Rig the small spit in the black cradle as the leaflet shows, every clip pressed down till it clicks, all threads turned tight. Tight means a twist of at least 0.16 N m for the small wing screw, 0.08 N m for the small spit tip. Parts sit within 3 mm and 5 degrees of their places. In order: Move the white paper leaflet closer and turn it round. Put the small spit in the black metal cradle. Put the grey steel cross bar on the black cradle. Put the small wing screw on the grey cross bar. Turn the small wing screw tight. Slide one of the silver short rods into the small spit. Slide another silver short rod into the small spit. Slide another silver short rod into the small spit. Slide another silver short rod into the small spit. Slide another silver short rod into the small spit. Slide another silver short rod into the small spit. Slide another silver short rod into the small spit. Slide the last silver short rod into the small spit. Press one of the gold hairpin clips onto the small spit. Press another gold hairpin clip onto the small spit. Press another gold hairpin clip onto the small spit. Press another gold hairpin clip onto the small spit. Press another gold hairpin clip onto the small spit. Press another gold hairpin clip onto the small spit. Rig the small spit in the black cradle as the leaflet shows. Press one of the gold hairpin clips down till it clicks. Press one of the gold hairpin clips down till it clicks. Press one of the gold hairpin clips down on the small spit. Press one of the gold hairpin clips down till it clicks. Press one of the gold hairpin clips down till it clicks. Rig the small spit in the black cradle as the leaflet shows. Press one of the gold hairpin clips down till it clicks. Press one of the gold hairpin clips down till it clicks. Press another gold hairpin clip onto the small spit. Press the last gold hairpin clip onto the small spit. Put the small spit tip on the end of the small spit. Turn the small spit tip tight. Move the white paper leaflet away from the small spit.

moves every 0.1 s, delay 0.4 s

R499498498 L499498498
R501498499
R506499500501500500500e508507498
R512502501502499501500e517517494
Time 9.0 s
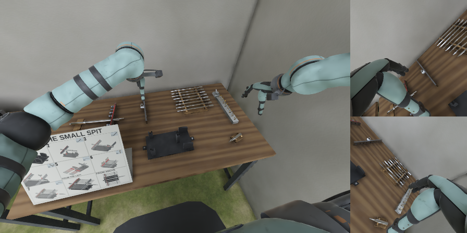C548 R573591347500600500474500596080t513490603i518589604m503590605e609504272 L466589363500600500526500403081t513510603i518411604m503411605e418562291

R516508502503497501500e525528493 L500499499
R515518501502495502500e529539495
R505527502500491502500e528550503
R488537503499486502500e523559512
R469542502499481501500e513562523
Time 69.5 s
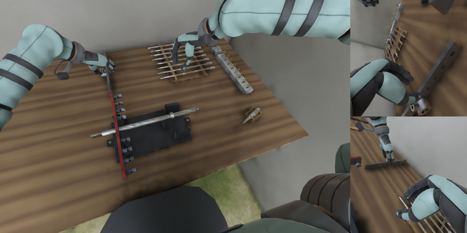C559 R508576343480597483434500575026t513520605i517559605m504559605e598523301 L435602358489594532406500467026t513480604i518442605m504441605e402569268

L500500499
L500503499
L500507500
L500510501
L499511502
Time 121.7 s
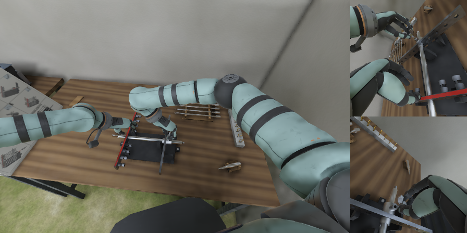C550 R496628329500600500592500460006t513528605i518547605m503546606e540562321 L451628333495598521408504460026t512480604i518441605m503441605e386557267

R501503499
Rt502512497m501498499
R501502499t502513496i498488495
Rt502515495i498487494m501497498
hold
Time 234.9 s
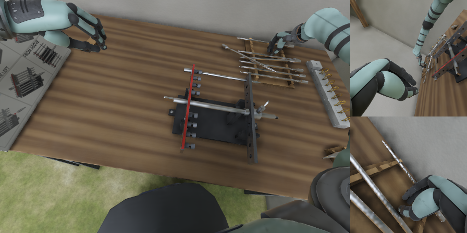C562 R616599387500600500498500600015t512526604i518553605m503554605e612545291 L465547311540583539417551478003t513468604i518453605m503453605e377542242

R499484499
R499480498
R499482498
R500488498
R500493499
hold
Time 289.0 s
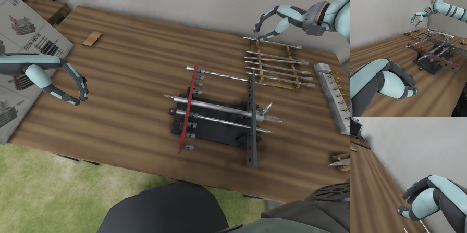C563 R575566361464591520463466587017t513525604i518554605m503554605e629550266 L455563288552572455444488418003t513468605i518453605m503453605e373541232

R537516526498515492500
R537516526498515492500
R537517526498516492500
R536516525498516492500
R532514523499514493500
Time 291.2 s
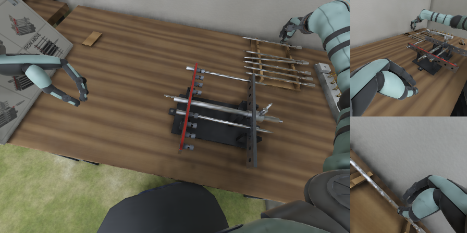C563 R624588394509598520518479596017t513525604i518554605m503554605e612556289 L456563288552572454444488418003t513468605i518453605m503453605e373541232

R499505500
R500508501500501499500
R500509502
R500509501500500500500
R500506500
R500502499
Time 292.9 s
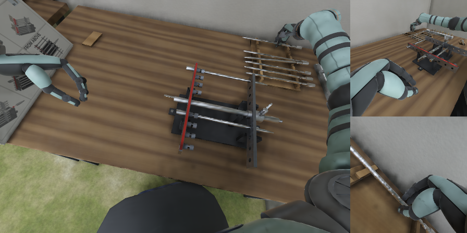C563 R624595396509598519518479596011t513528604i518551605m503551605e609559291 L456563288552572454444488418003t513468605i518453605m503453605e373541232

Rt500507498i499497498m500500499
hold
Rt500508498m500498500
Rt501506498i500496499
Rm501497499
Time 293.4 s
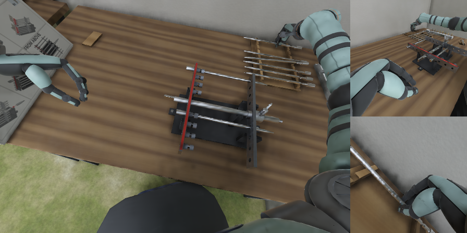C563 R624595396509598519518479596005t513528605i518546606m503546606e609559291 L456563288552572454444488418003t513468605i518453605m503453605e373541232

hold
hold
R499495498
R499491498
R499483498t500505499
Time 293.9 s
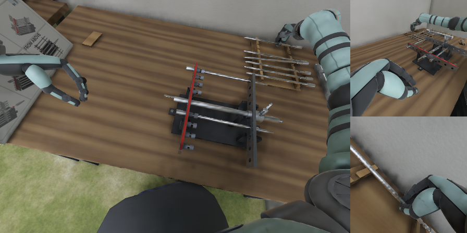C563 R624595396509598519518479596004t513530604i518547605m503547606e609559291 L456563288552572454444488418003t513468605i518453605m503453605e373541232

R497476497500499500500i500497499
R494467496499496500500m500498499
R490460495499494500500
R485457493499491500500
R479458491498488500500
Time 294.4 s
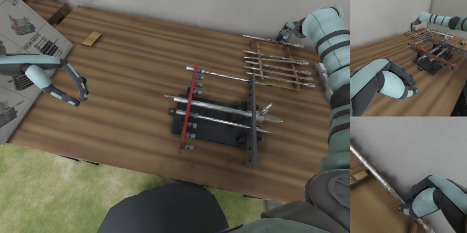C563 R624592396509598519518479596004t513530604i518546605m504547605e610557291 L456563288552572454444488418003t513468605i518453605m503453605e373540232

R471465489497484499500
R464477486496479498500
R457487484496475498500
R452494482495473498500
R450498481495472497500
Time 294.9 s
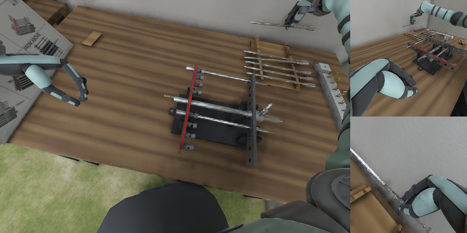C563 R617572393507598518504482598004t513529604i518546605m504547605e612550291 L456563288552572454444488418003t513468605i518453605m503453605e373541232

R449499481495472497500
R449498481495472497500
R449498481495471497500
R449499481495471497500
R449499481495471497500
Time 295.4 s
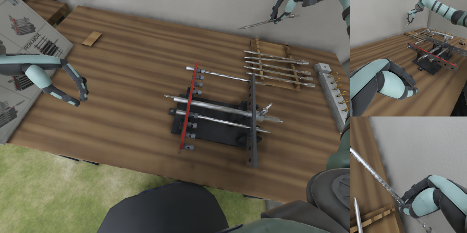C563 R594566385505599513458490590004t513529604i518546605m504547605e612549290 L455563288552572454444488418003t513468605i518453605m503453605e373541232

R449498481495472497500
R449498481495472497500
R449498481496471497500
R449499481497471496500
R450499481499472495500 L500498499
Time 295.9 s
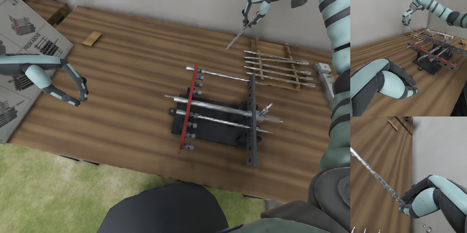C563 R566566375507599507417502556004t513529604i518546605m504547605e605550297 L456563288552572454444488418003t513468605i518453605m503453605e373541232

R451498481501472496500
R451498480502472496500
R452498480503472495500
R453498481503472495500t501506498m500499499
R453498481503472496500
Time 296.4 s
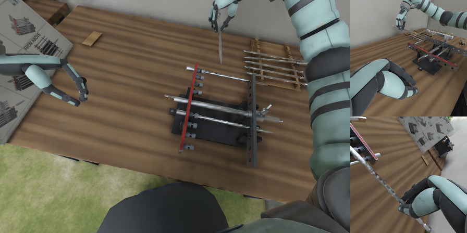C563 R539566365512599507401512505004t513529604i518546605m504547605e590550306 L456563288552572454444488418003t513468605i518453605m503453605e373540232

R453498481503472496500
R453498480503472495500
R453498480503473495500
R454498481503473496500
R455500481503473496500
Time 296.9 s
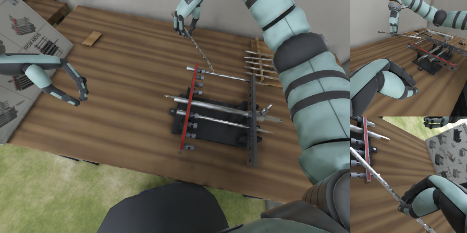C563 R512566355514597520414522453004t513530604i518546605m504547605e571547312 L456562288552572454444488418003t513468605i518453605m503453605e374540232

R458503482503474496500
R463509484503478497500
R470516486502483498500
R482521489502489499500
R493524491502493500500e491523495
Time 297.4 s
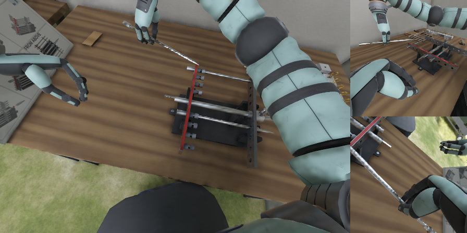C563 R486567345510594532452532418004t513530604i518547606m504547605e545542312 L456562288552572454444488418003t513468605i518453605m503453605e374540232

R504521492501496500500
R511515493500498500500
R512509495
R510504497
R506500498
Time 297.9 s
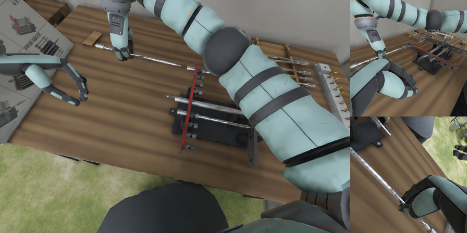C563 R471577339503593537480537409004t513530604i518547606m504547605e530547307 L456563288552572454444488418003t513468605i518453605m503453605e374540232

hold
hold
R502498499t501504499
hold
R504498498
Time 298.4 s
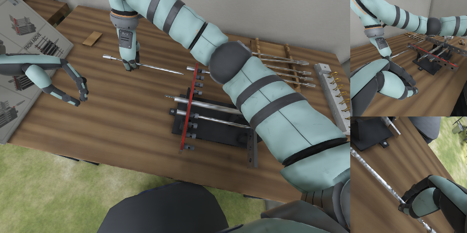C563 R475583337503593537482537409004t513530604i518547606m504547605e536553309 L456563288552572454444488418003t513468605i518453605m503453605e374540232

R507497495
R510497494500500499500
R511498494500500498500
R509498495
R505498497
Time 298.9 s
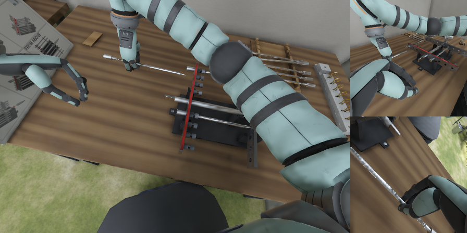C563 R476583337503593537482537409004t514530604i518547606m504547605e536553309 L456563288552572454444488418003t513468605i518453605m503453605e374540232

hold
hold
hold
hold
R502498499
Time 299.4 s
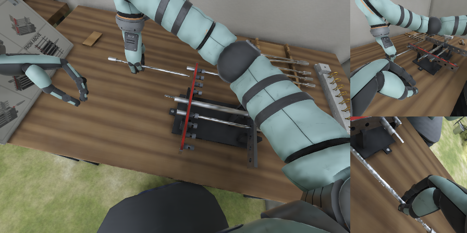C563 R479583335505593537482538409005t514530604i518547606m504547605e541554310 L456563288552572454444488418003t513468605i518453605m503453605e374541232

R503498499
R503498499
hold
hold
R502498499
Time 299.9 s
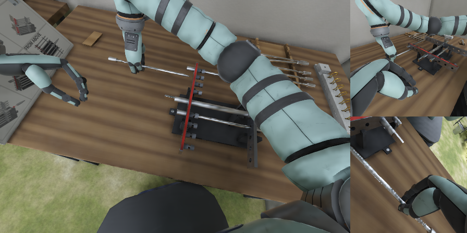C563 R480583335505593537482538409005t514530604i518547606m504547605e541554310 L456563288552572454444488418003t513468605i518453605m503453605e374540232

R503497498500499499500
R506497497e503495502
R507498497e506495502
R506498498
R505498498
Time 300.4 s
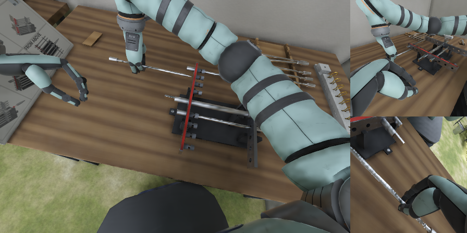C563 R480583335505593537482538409005t514530604i518547606m504547605e542554310 L456563288552572454444488418003t513468605i518453605m503453605e374540232

hold
hold
hold
R503498499t501507498i499495498m500498500
R505498499t501508498i499494498
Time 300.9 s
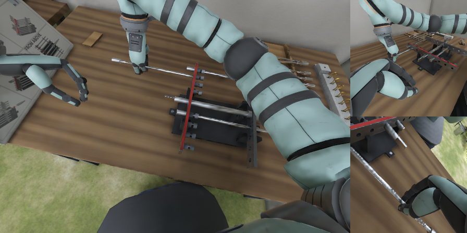C563 R482583334505593537483538409004t514530604i518547606m504547605e545552311 L456563288552572454444488418003t513468605i518453605m503453605e374541232

R509498498
R514498496m500497499
R519498495
R524498495499500499500
R530498494
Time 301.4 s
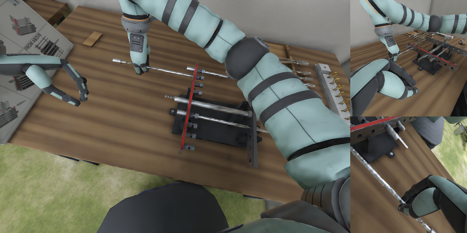C563 R483583334505593537483538409004t514530604i518547605m504547605e546552311 L456563288552572454444488418003t513468605i518453605m503453605e374541232

R534498493
R537498492
R538498492e538496497
R534499492e533496496
R527499494
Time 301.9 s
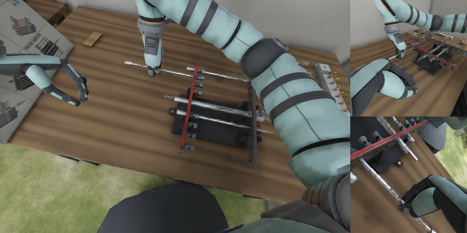C563 R495582332506593537484538409004t514530604i518546606m504547606e558552312 L456563288552572454444488418003t513468605i518453605m503453605e374541232

R517498496
R509498497500500500500t500506498i500496498m500498499
Rt500502500i500499500m500499500 L500499499
Rt500499500i500501500m500501500
Rt500499500i500501500m500502500
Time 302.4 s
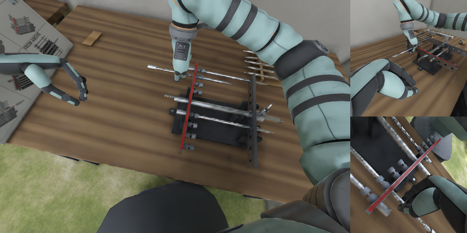C563 R513582328506593537484537409004t514530604i518546606m504547606e577551310 L456562288552572454444488418003t513468605i518453605m503453605e373540232

R501498499t500498500i500502500m500502500
Rt500497500i500503500m500503500
Rt500495500i500506500m500506500
Rt500497500m500505500
Ri500503500
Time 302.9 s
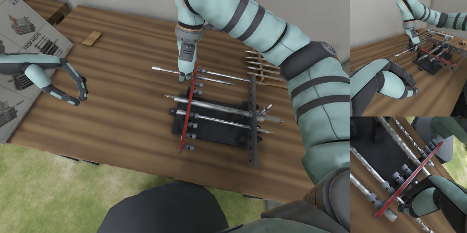C563 R515582328506593537484537409006t514529605i518548606m504548606e579551310 L456562288552572454444488418003t513468605i518453605m503453605e374540232

Rt499500500
hold
hold
R501497499 L503500503
R500495498 L506502509501500501500
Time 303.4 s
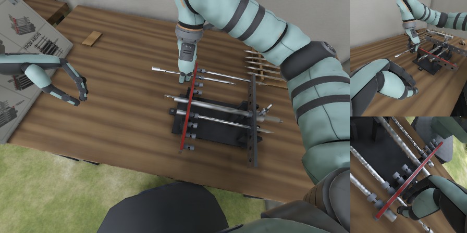C563 R515582328506593537484537409016t513525605i518554606m504554606e579551310 L456562288552572454444488418003t513468605i518453605m503453605e374540232

R500490497 L511504518
R501485497500501500500 L515506527501499501500
R505482501499504501500 L518508534502499501500
R510481507499507502500 L521510539
R518482517499512502500 L523511541502498501500
R524483526498516503500 L523511541503497501500
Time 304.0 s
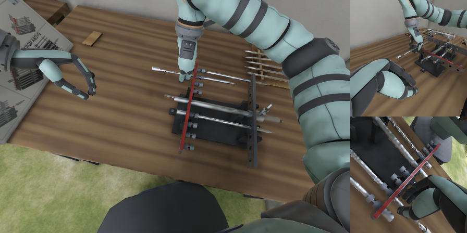C563 R515579327506593537484537409016t513525605i518554606m504554606e579549310 L459564294551573455444488418003t513468605i518453605m503453605e376542238

R528485531497519504500 L522510541503498501500
R531486534497521504500 L522510540503498501500
R532486536498522504500 L520509536
R531486536498522503500 L516508530
R531486536497522503500 L511504521502499501500
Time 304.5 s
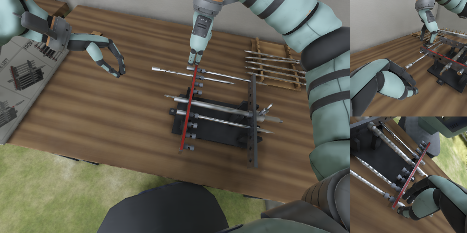C563 R524570336509594532462533413016t513525605i518554606m504554606e584542309 L470571317551575458446490416003t513468605i518453605m503453605e388549257

R530487535498521504500 L506502512
R527488531499519503500 L502500504
R522489526499516502500 L500499500
R515492518499511501500
R509495510500507500500
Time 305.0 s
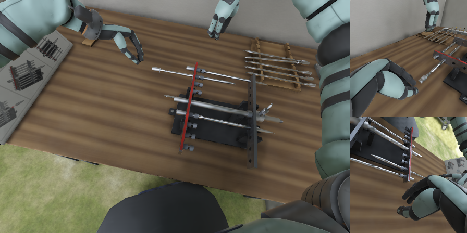C563 R541563357513597521428523435016t513525605i518554606m504554606e588537307 L478575333550577460447491416003t513468605i518453605m503453605e403551270

R503497503
hold
R500498498
R500498498500500500500
hold
